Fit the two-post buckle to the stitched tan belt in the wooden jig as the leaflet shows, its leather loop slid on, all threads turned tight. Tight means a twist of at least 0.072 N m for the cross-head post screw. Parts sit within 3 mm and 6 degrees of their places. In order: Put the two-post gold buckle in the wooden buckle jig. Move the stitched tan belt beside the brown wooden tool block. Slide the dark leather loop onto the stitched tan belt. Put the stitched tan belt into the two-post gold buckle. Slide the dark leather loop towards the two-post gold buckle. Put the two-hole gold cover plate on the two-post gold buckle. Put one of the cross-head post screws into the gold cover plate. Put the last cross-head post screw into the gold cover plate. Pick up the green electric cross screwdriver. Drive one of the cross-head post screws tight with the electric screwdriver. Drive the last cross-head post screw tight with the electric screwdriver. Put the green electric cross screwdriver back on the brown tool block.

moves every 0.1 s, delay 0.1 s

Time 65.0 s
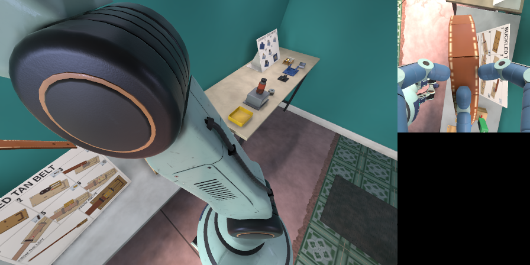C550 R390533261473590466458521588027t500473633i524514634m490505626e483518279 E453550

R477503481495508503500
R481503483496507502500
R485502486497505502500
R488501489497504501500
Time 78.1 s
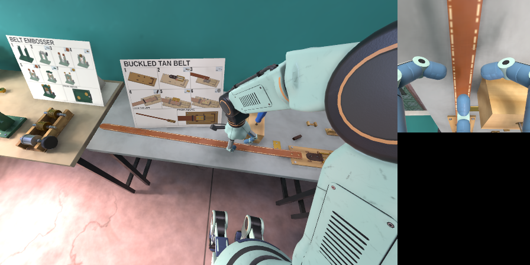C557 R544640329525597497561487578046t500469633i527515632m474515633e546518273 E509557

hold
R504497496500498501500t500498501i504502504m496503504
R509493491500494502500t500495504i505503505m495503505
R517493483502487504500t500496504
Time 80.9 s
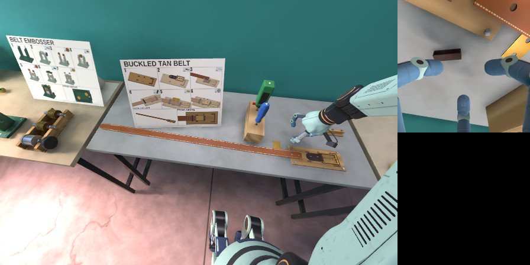C557 R613639342491597522402488513056t500464638i532518637m469518637e579524275 E509557

R504510504501497500500
hold
R500502500
hold
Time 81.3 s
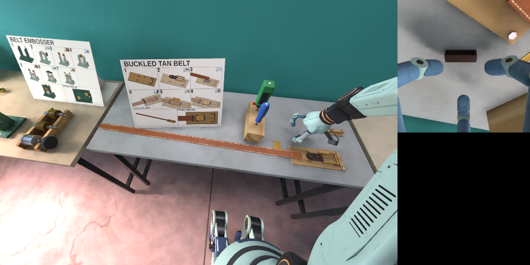C557 R614641344490597522401488510056t500464638i532518637m469518637e580525276 E509557

hold
hold
R501502500
R502504500
R503505500
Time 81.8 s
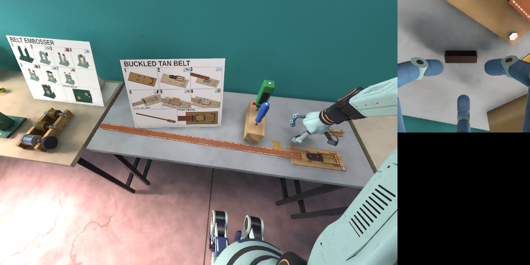C557 R614642344490597522401488511056t500464638i532518637m469518637e581526277 E509557

R502505500
R501506500
R501506500
R501505500
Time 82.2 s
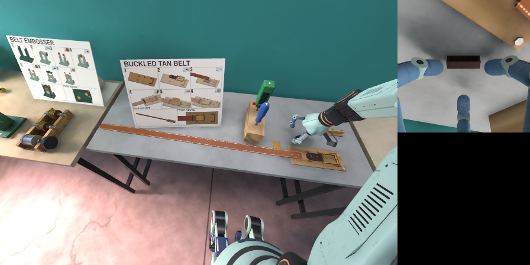C557 R615645344490597522401488511056t500464638i532518637m469518637e582527278 E509557

R500505500
R499505500
R499505500
R500505500
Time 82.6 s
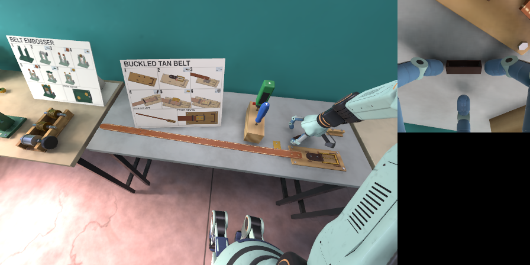C557 R615647344490597522401488511056t500464638i532518637m469518637e582528279 E509557

R500500500
hold
R500500500
hold
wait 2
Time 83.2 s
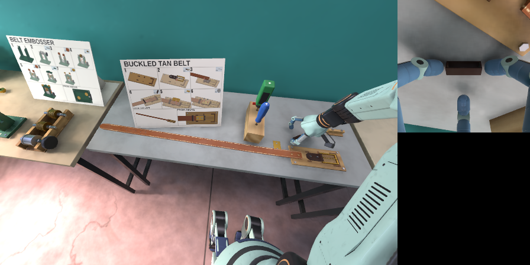C557 R615647344491597522401488511056t500464638i532518637m469518637e582528279 E509557

Ri499499499m501500499
R500502500t500511495i490494495m510495495
R500504501t500503498i496498499m503498499
R500504501t500504498i495497499m505497499
Rm501499500
Ri497497499
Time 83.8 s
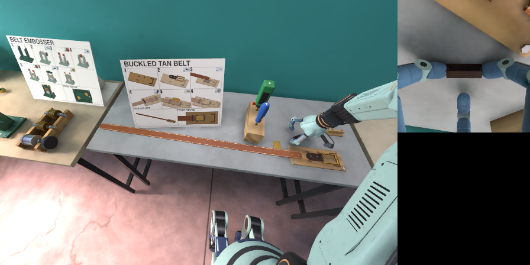C557 R615648344491597522401488511046t500469635i527517635m474515635e582529279 E509557

Rt500502499i498497498
Rt500504496i496496495m503498496
Rt500505496m503498495
hold
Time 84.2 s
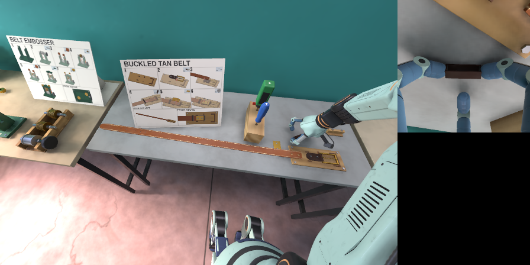C557 R615648344490597522401488511043t500469634i525516633m477513633e582529279 E509557

Rt500506497i496494497m502499498
R500499500t500505498
R500494500
R500490499500501500500
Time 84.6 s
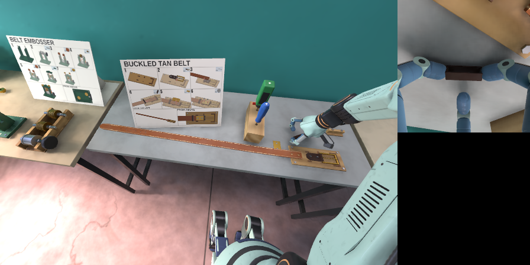C557 R615647344490597522401488511041t500469633i525517633m479512630e582528279 E509557

R500488496499507500500
R500488493497515501500
R501489491496521501500
R501491489495525501500
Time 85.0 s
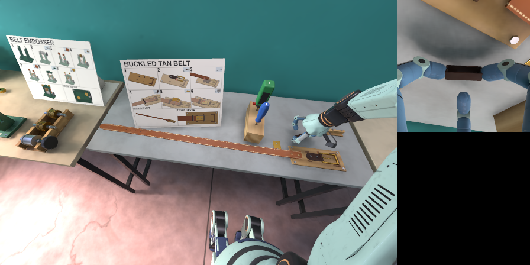C557 R615642342493597521404487526041t500469633i525517633m479512630e580525276 E509557

R501493488495527501500
R501495488496527500500
R501496489496527500500
R500497489496528500500
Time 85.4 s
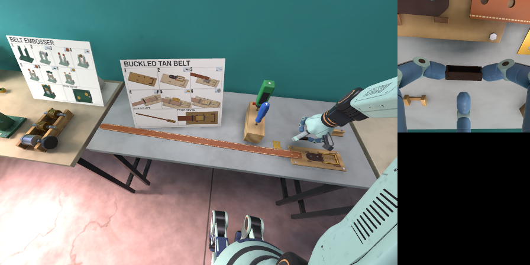C557 R616640336500599517423489562041t500469633i525517633m479512630e577522273 E509557

R501497490497528499500
R501498489497527498500i497493498
R501498489498527498500
R501498489499528498500
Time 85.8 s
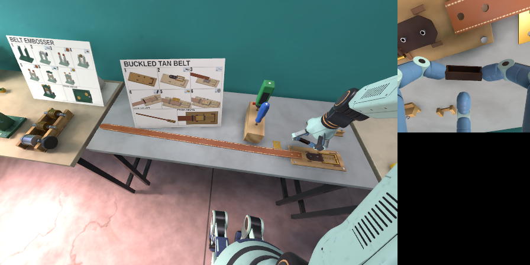C557 R616639331506599511454493588041t500469633i526516633m479512630e575520271 E509557

R500498489499528498500
R501499489499528498500
R501499489499528497500
R501499489500527496500
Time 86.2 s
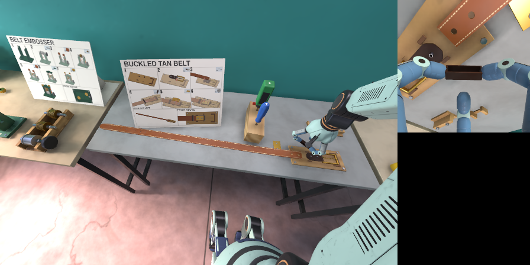C557 R617638326514599505500495600041t500469633i526516633m479512630e573518269 E509557

R500499488501527496500
R501501487501527496500
R501502488502526496500
R501503488502524496500
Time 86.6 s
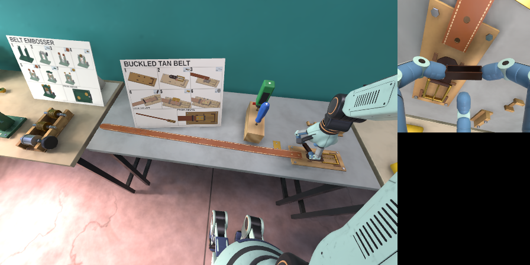C557 R617638321520598501534492594041t500469633i526516633m479512630e571517268 E509557

R501505489502520497500
R500507492501515497500
R500509496501508498500
R500509499
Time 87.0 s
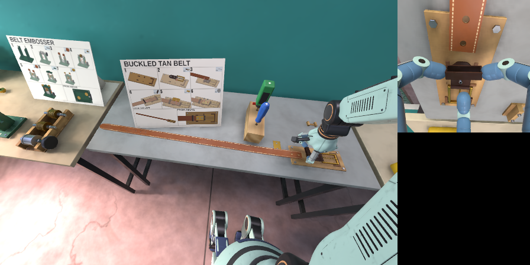C557 R618641317524597498557488581041t500469633i526516633m479512630e571517269 E509557

R500506499500501500500
hold
hold
hold
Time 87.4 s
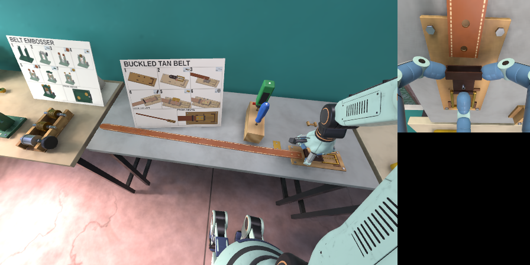C557 R618643316524597497558488580041t500469633i526516633m479512630e571518269 E509557

R500501500
R500503500
R500505500500501500500
R501505499
R501504499500501500500
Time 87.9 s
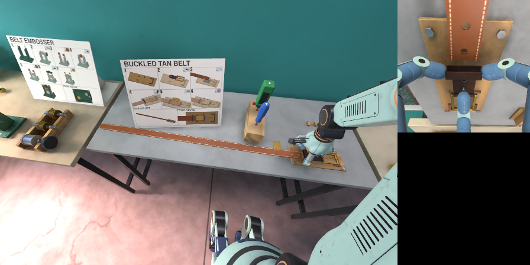C557 R618644316524597497559488580041t500469633i526516633m479512630e572518270 E509557

R500504500
R500504500
R500504500
R500505500
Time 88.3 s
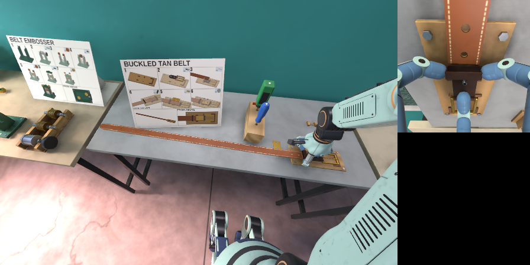C557 R618646316524597497559488580041t500469633i526516633m479512630e573519271 E509557

R500505500
R500504500
R500500500
hold
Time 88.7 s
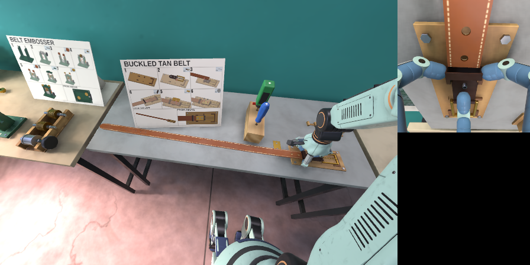C557 R618647316524597497559488580041t500469633i526516633m479512630e573520272 E509557

R500500500
hold
hold
hold
R498500500
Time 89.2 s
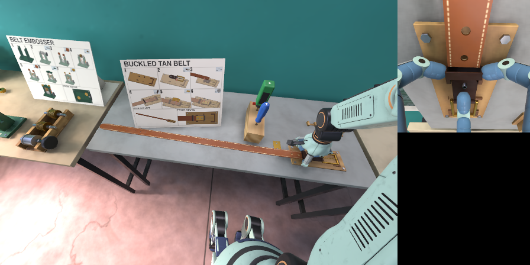C557 R618647316524597497559488580041t500469633i526516633m479512630e573520272 E509557

R497500500
R496500500
R494500501
R494500501
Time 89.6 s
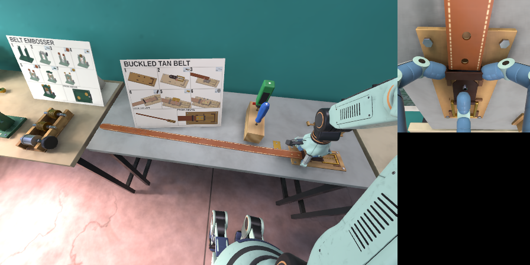C557 R616647316524597497559488580041t500469633i526516633m479512630e572519272 E509557

R494499501
R493499501
R492498502
R491497502
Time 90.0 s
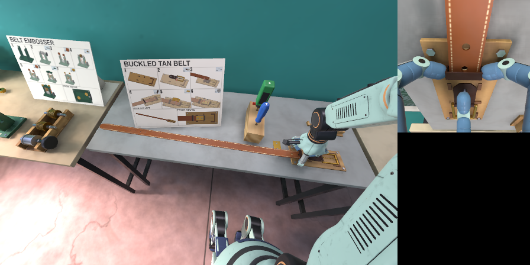C557 R612646317524597497559488580041t500469633i526516633m479512630e571519271 E509557

R489497502
R487498502
R486500502
R486501502
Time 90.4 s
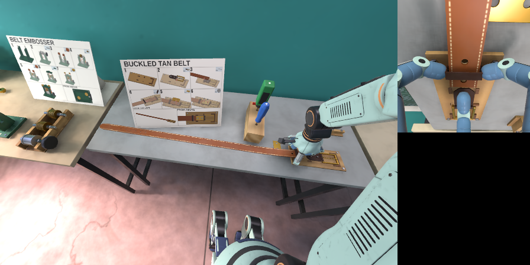C557 R607646318524597497559488580041t500469633i526516633m479512630e568518271 E509557

R486501503
R486501503
R486502503
R486503502
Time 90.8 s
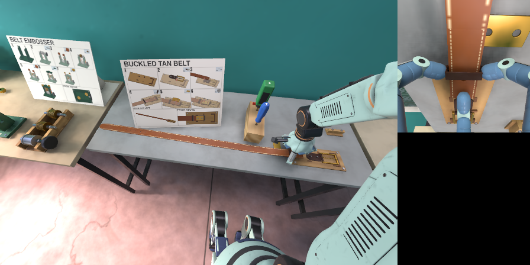C557 R601646319524597497559488580041t500469633i526516633m479512630e566518271 E509557

R486503502
R488503502
R490502502
R492501501
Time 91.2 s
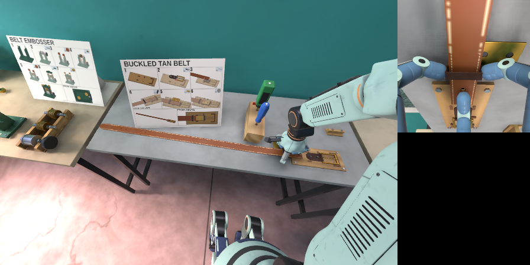C557 R596647320524597497559488580041t500469633i526516633m479512630e564518272 E509557

R495500501
hold
hold
hold
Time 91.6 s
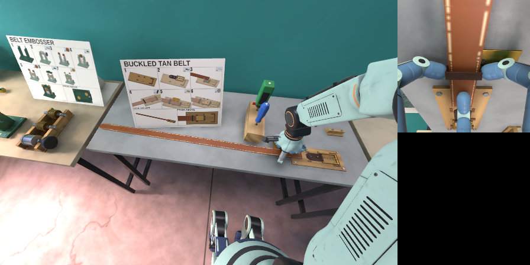C557 R595647320524597497559488580041t500469633i526516633m479512630e564518272 E509557

R500499500t500503499i498497499
R500498500t500501500i499500500
R500497500t500498503i502501501m498501500
R500497500t500494506i504502503m496502500
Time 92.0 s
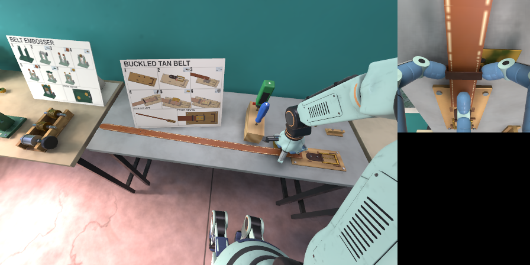C557 R595647320524597497559488580042t500468634i527517633m479512630e564518272 E509557

R500497500t500492508i506503507m491505508
R500496500t500493505i505502505m491505508
R500493500t500497501m493504507
R502490499
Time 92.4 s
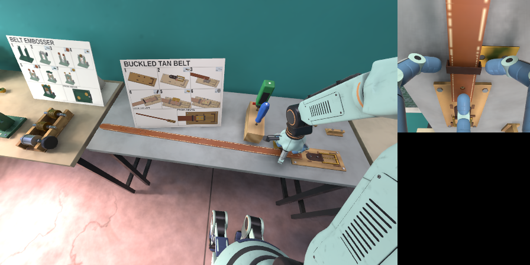C557 R595645320524597497559488580059t500460641i533519639m470517637e563517270 E509557

R511487498500501500500m498501501
R521488496500502500500t500502499
R527492495500503500500t500503498m499501501
R527498496500503499500t500502499
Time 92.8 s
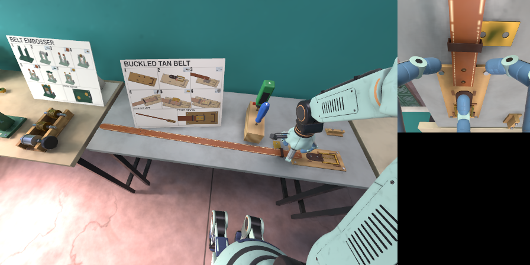C557 R602640319524597497562488578059t500462640i533519639m468518638e565515267 E509557

R523502496
R517504497
R510505498500501500500
R504505499
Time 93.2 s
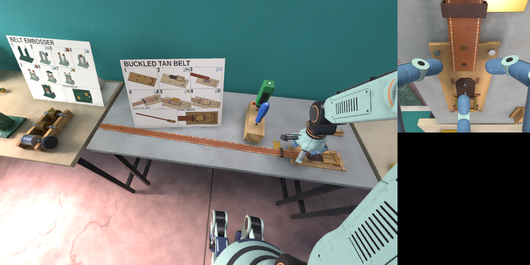C557 R610641317524597496563488577059t500463639i533519639m468519639e568517269 E509557

R501503500
hold
hold
Rt500502498i495497494m504498494
R499502500t500505494
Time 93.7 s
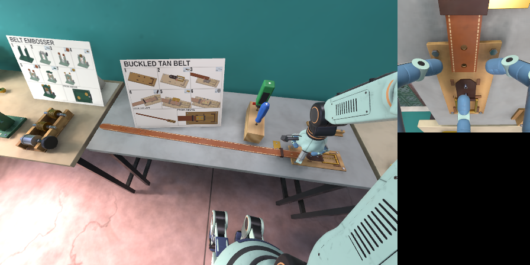C557 R610642317524597496563488577059t500463639i533519639m468519639e568517269 E509557

R499505500m504498494
R500506500m502499498
R500505500m501499499
R499505500t500501499
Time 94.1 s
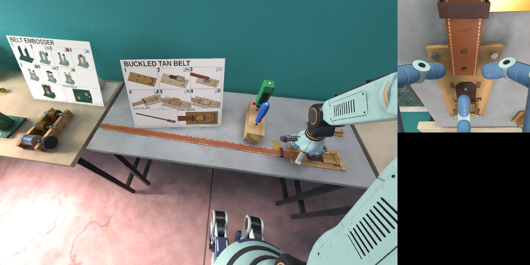C557 R610644317524597496563487577048t500468633i527516633m473516633e569518270 E509557

R499505500t500499503i497498498m503498499
R500506500t500499502i500499500m500499500
R500506500t500500501i499499499m501499499
R500506500t500501498i501500501m499501501
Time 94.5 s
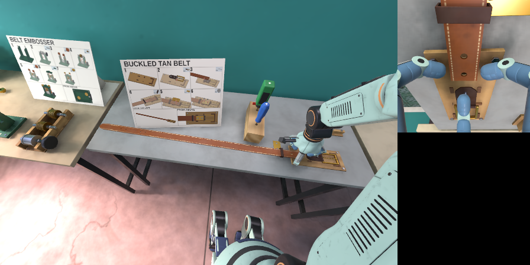C557 R610647317524597496563488577046t500467635i526515632m474515632e570519272 E509557

R500499500t500501498m499501500
hold
hold
hold
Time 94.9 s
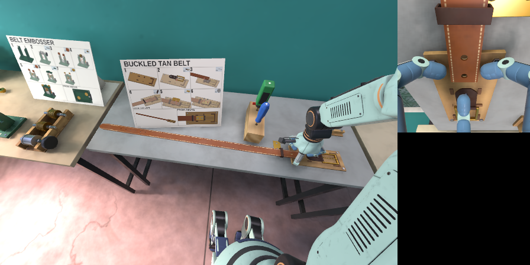C557 R610646317524597496563488577047t500469632i527515633m473516632e569519272 E509557

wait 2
Rt500507500i492496499m507496500
Rt500511500i490494499m510494500
Ri491495500
Rt500500499i500500499m504498500
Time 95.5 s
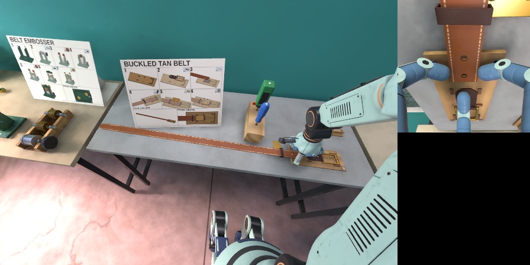C557 R610646317524597496563487577035t500474634i523515635m481511633e569519272 E509557

R500501501499500499500t500501498i497496497m500500499
Rt500503497i494494495m502499498
R500501500500500500500t500506497i491494495m505497496
Rm505497497
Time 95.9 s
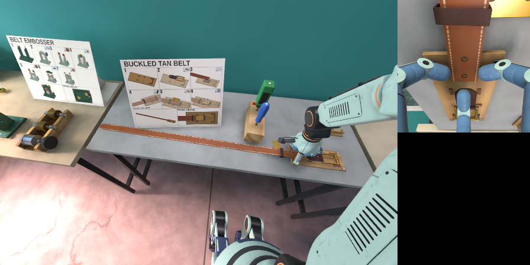C557 R610647317525597495563488577033t500473633i523515633m483510631e569519272 E509557

hold
R501501500i492493496
hold
hold
hold
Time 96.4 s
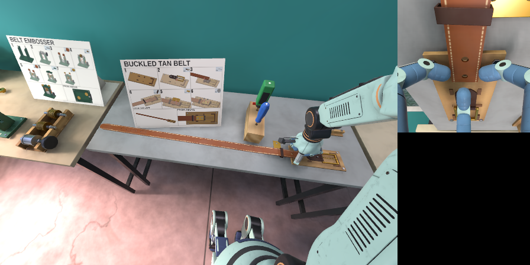C557 R610647317525597496563488577030t500474633i523515633m486508629e570519272 E509557

hold
hold
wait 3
R500498500
R501495500
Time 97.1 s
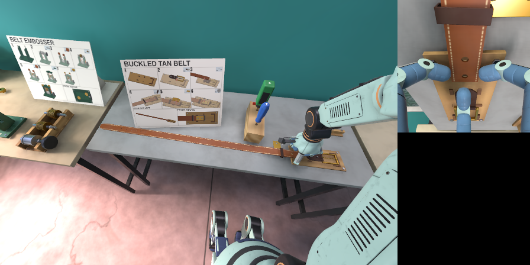C557 R610646317525597496563488577030t500474633i523515634m486508629e569519272 E509557

R504490500
R508486499
R515488498i493492495
R521493497
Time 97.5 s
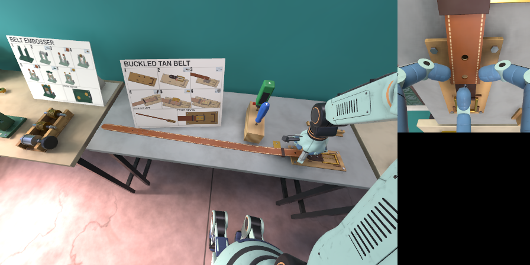C557 R614642317525597496563487577030t500474633i522516634m486508629e570517269 E509557

R524497496
R525499497
R523501497
R521503497
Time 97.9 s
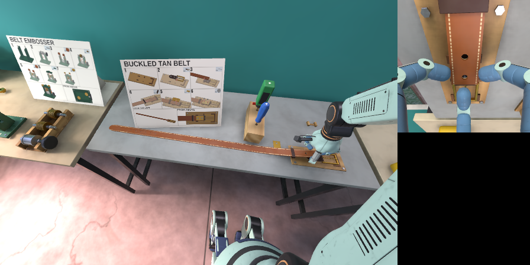C557 R624641315524597495563488577030t500474633i522515634m486508629e574518269 E509557

R516506498
R510508498
R505506499
R501504500
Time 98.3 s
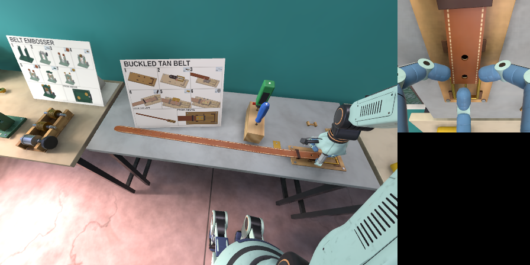C557 R629644315525597495563488577030t500474633i522515633m486508629e577520271 E509557

Ri493491495
R500501500
hold
hold
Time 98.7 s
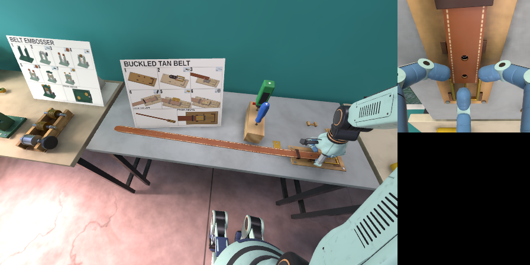C557 R629644315525597495563487577030t500474633i522515633m486508629e577521271 E509557

hold
R500501500
R501503499
R502503499
R501503499
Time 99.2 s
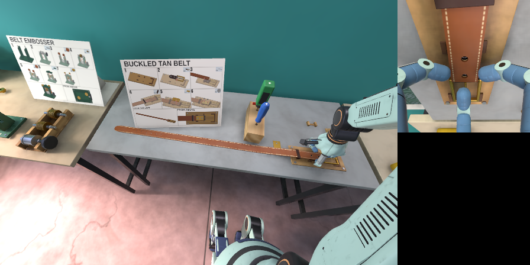C557 R629645314525597496563487577030t500473633i522515633m486508629e577521271 E509557

R501503500
Ri494490496
hold
R500503499
